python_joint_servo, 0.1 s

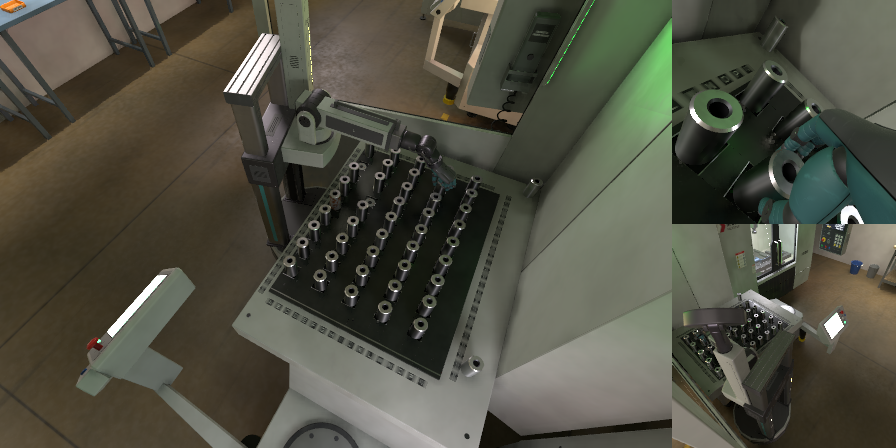R joints 12 88 18 1 -50 -2, 648 -113 62, 0 -1 -100, 98 -18 0, 41, tips 15 17 122, 24 73 123, 7 72 123, -8 29 65, -17 31 56. Torso joints 623. Base. Camera 408 -1179 1216, -12 55 -83, 98 22 0
arm.servo_j([0.216, 1.529, 0.018, 0.019, -0.878, -0.043])
arm.gripper.move(0.041)
arm.move_thumb(0.015, 0.017, 0.122)
arm.move_index(0.024, 0.073, 0.123)
arm.move_middle(0.007, 0.072, 0.123)
arm.move_ring(-0.008, 0.029, 0.065)
arm.move_little(-0.017, 0.031, 0.056)
torso.move(0.623)
base.move(0.000, 0.000, 0.000)

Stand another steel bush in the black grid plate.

arm.servo_j([0.215, 1.524, 0.018, 0.019, -0.874, -0.043])
arm.gripper.move(0.026)
arm.move_thumb(0.016, 0.026, 0.121)
arm.move_index(0.024, 0.068, 0.123)
arm.move_middle(0.007, 0.068, 0.122)
arm.move_ring(-0.008, 0.029, 0.064)
arm.move_little(-0.016, 0.031, 0.056)
